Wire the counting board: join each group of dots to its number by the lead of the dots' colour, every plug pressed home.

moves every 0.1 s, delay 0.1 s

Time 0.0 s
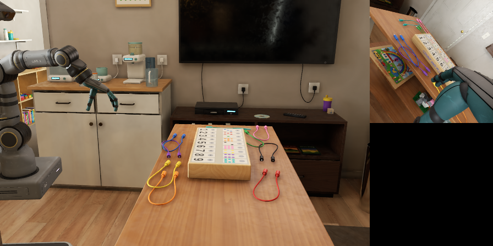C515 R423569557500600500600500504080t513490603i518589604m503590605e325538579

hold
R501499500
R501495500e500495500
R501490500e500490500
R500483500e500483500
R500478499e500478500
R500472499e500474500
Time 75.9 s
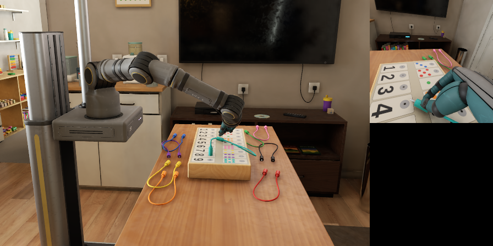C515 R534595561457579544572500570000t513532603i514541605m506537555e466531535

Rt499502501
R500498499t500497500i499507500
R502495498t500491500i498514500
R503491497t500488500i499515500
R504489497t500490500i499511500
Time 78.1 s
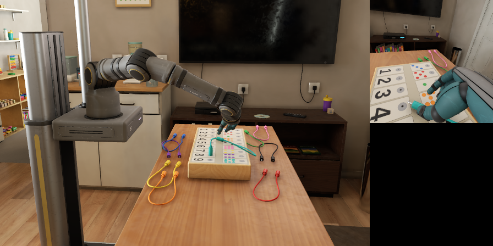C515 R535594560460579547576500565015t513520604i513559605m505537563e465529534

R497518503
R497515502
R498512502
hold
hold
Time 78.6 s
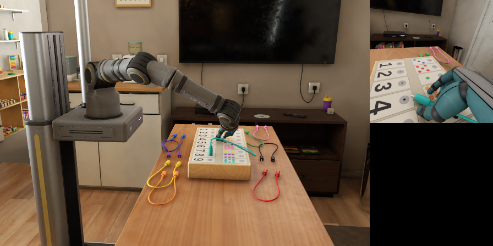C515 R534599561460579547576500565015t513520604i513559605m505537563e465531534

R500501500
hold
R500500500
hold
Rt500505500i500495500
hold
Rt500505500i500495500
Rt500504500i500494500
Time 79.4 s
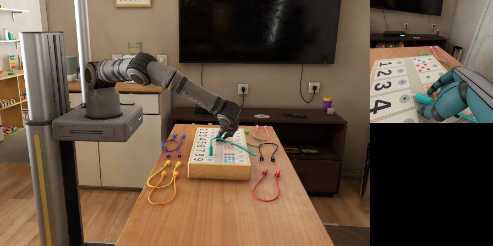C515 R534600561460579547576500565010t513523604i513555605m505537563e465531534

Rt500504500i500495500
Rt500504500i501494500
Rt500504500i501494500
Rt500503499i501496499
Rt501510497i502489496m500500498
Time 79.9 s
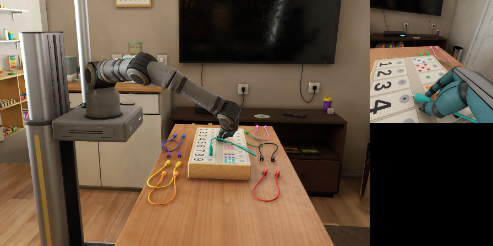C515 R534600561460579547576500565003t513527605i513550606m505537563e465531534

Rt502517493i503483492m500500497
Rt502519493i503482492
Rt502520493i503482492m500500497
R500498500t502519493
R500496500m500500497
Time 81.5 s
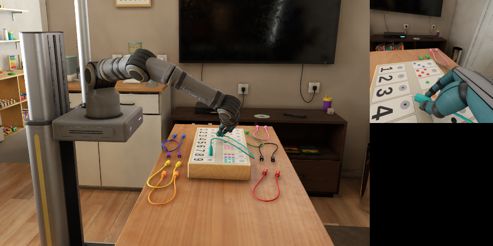C515 R534595561460579547576500565002t513528604i513548605m505537554e464528534

R502469485488500490500t502517494
R501476485484501487500i503483493
R501481486482501485500t502516494
R501484487481501484500
R501485488481501484500
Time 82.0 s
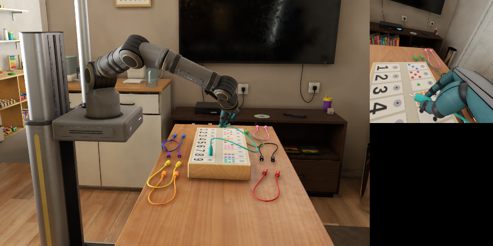C515 R535584555471589534576500565002t513529604i513548605m505538553e458516534

R501486488481501484500
R501487488481501484500
R501488487481501485500
R501489486481501485500
R502491482481501485500
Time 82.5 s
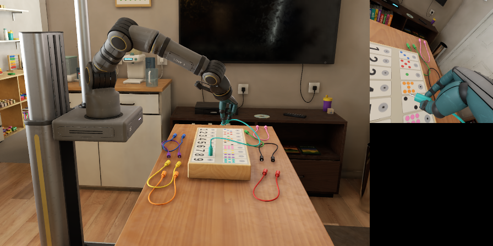C515 R536579549493599509577500564002t513529604i513548606m505538553e450503536

R503493479481501484500
R504496474481502484500
R504498471480502485500
R505500469480502485500
R505501469480502485500
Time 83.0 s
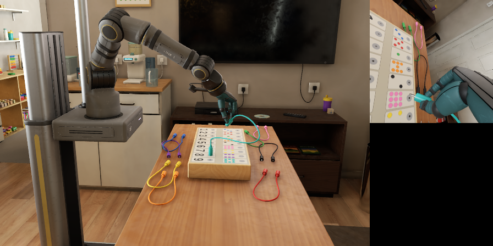C515 R538577540514598483578500562002t513529604i513548606m505538553e443496539

R506502468480503485500
R506501468480503485500
R506501468480503485500
R506502468480502486500
R506503468480502486500
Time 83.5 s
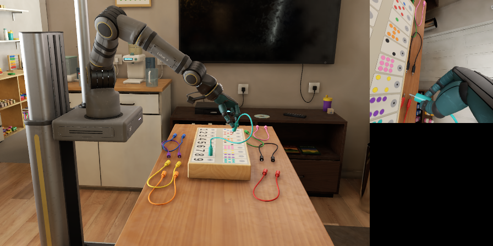C515 R541577526532585457581500559002t513529604i513548606m505538553e440495538

R506504469481502486500
R505511472482502487500
R505519476484502489500
R503528483489502493500
R502532490493501496500
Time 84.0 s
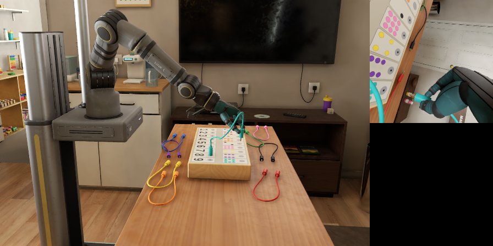C515 R544579514544564437582500557002t513529604i513548606m505538553e442499535

R501531496
R500526499
R500517500
R500509500
hold
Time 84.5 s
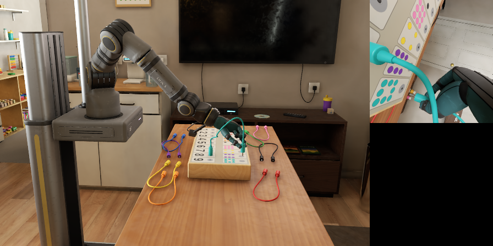C515 R544590511546558433582500557002t513529604i513548606m505538553e446506532

hold
hold
hold
R500503501503500501500
R501505502504500502500
R501506502504500503500
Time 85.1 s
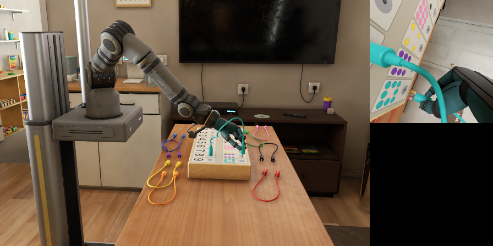C515 R544591511546559434582500557002t513529604i513548606m505538553e446506531

R501505502
R500505501501500501500
R500505500
R500507500t503516494i503484493
R500507500
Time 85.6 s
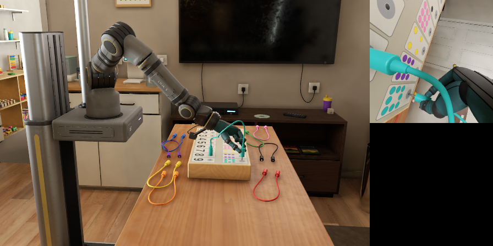C515 R544594512544562435582500557002t513529604i514548606m505538553e447508531

hold
R500504500
hold
hold
hold
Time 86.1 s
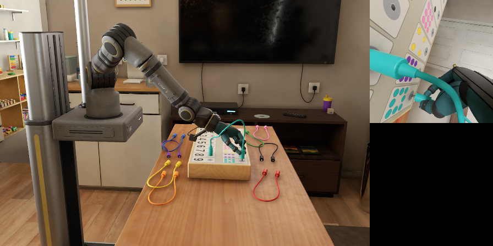C515 R544595512545562435582500557002t513529604i516549606m505538553e447509530

hold
R499502499501500501500
R498503498502500501500t504515495i501483493
R498503498505500504500
R499503497508500506500
R500502498508500506500
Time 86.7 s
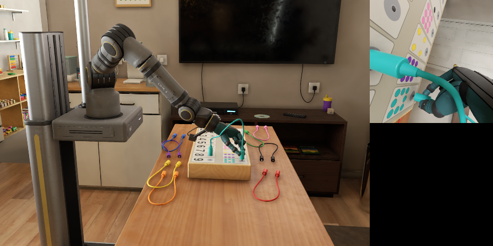C515 R544595512544564437582499557002t514529604i519548606m505538553e447509530

R499502498505500504500t503516494i497482492
Rt498509497i497491496
Rt498511496i497490495
Ri498489495
hold
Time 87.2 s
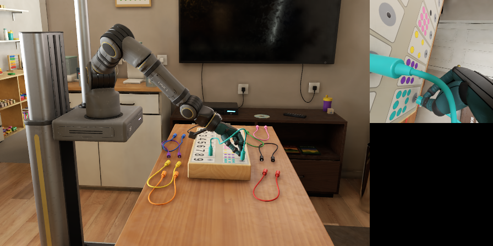C515 R544596512541570441582500557000t514533603i514544604m505538553e446509529

R501499497
R500500499500500500500
hold
hold
hold
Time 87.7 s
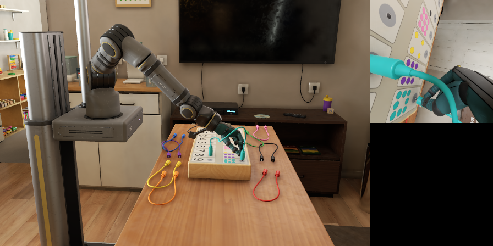C515 R544596512541570441582500557000t514534603i514544604m505538553e446509529

R500500500
hold
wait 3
Rt501507497i502492496m500499501
Rt500497499i500503499m500499504
Rt499488501i498513501m500500505
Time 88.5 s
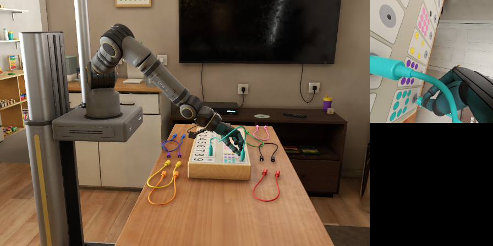C515 R543596512541570441582500557000t514534603i515543604m505538553e446509529

Rt499486502i498516502m500499508
hold
Rm500499503
Rt500498500m500500502
hold
hold
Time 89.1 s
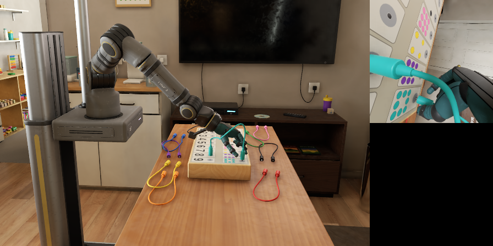C515 R543596512541570441582500557015t513520605i513559606m505536562e446509529

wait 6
R497493504
R494486509
R491481512
R491483513
R493488509
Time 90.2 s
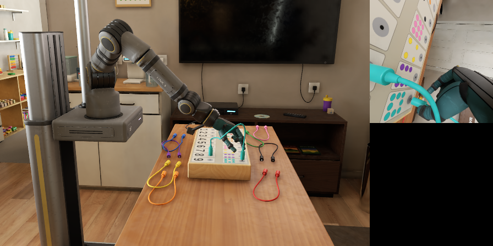C515 R542592515541570441582500557015t513520605i513559606m505536563e445506531

hold
hold
hold
hold
R496489507
R492477513
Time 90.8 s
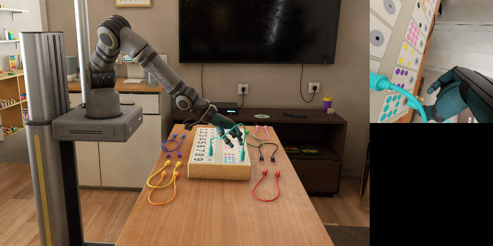C515 R540590517541570441582500557015t513520605i513559606m505536563e444502533

R492461513502501502500
R495454508506502504500
R501461499511503507500
R506473492516504510500
R508487488519505512500
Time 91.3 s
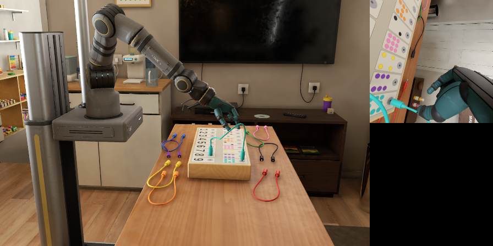C515 R538575519535577447584500554015t513520605i513559606m505536563e438493540

R509494487520505512500
R509497487520505512500
R509498487520505512500
R509498486521505511500
R509498487520505511500
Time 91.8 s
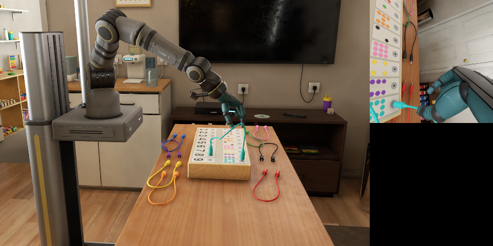C515 R541574515519592466587500549015t513520605i513559606m505536563e441498536

R508499488519505510500
R508500489518504509500
R507500490516504508500
R505500491514503506500
R504500493511503505500
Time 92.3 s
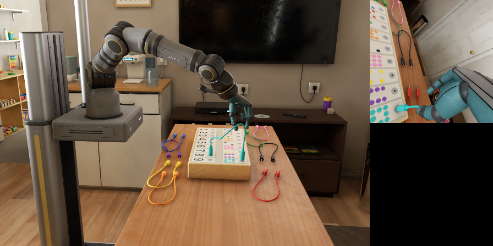C515 R544574512505599490590500544015t513520605i513559606m505536563e449507532

R503500494509503504500
R503500496
hold
hold
hold
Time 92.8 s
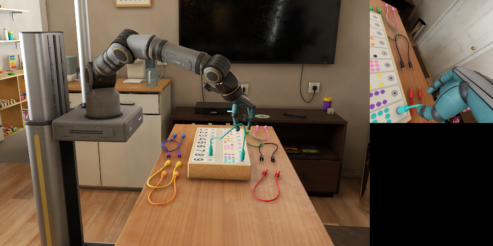C515 R545574510500600500591500541015t513520605i513559606m505536563e453513531

hold
Rt500499500i500501500
Rt500493501i500509501m500501509
Rt500482501i502517501m499509526
Rt500475499i505524499m499533539
Rt500477498i505519498m500550532
Ri505513498m501539516
Rm501523502
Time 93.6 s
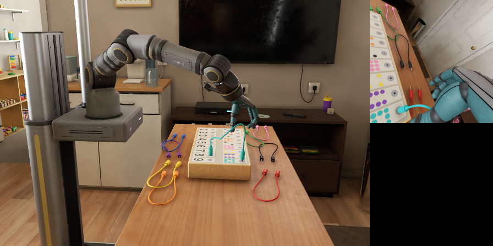C515 R545574510500600500591500541065t512497605i517583606m504564603e454513531

Rm501510499
hold
hold
Rt500507501i500496500m500495500
Rt500513501i500491500m500489500
